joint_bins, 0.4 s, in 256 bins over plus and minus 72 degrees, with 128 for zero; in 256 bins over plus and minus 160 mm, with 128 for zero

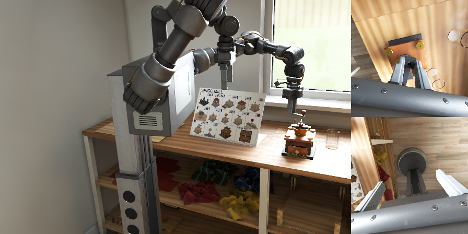R joints 141 7 -89 119 -66 47 -147, 316 -21 468, 0 0 -100, 0 -100 0, 110. L joints 109 46 -121 82 -75 15 89, 563 443 215, -1 0 -100, 57 82 0, 21. Torso joints 831. Base. Camera 525 -1216 755, -32 89 -33, 95 31 -6

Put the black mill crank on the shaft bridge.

128 128 128 128 128 128 128 255 124 112 124 100 129 139 153 0 128 128 128 128
